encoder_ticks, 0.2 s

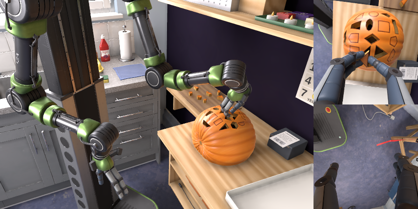R joints -7 -31 117 5 -107 16, 258 -204 67, 30 -6 -95, 94 -14 31, 126, tips 0 -75 146, 12 74 147, -12 74 147. L joints -7 14 99 -44 -101 -136, 524 265 237, -23 17 -96, 55 84 1, 7, tips 0 12 145, 12 -11 146, -12 -12 147. Torso joints 815. Base. Camera 728 -598 778, -48 71 -52, 84 55 -1
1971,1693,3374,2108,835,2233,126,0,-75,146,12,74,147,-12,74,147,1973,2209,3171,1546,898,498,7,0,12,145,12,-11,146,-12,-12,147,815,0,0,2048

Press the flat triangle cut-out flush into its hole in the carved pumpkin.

1971,1693,3375,2108,835,2233,126,0,-75,146,12,74,147,-12,74,147,1970,2196,3175,1533,913,510,0,0,5,143,12,-5,144,-12,-5,144,815,0,0,2048
